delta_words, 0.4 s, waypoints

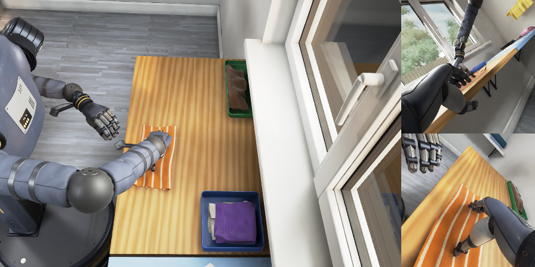R -99 1072 696, 0 100 2, 7 -2 100, 96, tips 15 -13 123, 22 106 124, 4 107 125, -13 107 122, -28 104 102. L -276 1074 764, 55 65 -53, -46 76 45, 45, tips 15 -17 124, 21 -77 125, 4 -77 125, -13 -77 122, -27 -79 109. Base. Camera 1846, 4 80 59, 100 -5 0

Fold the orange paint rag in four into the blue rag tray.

R left 2 down 1 near 3 cw 12 close 1t501500500i500499500m500499500r500499500l500500500 L right 0 open 1t500500500i500501500m500500500r500501500l500501500 B500500500
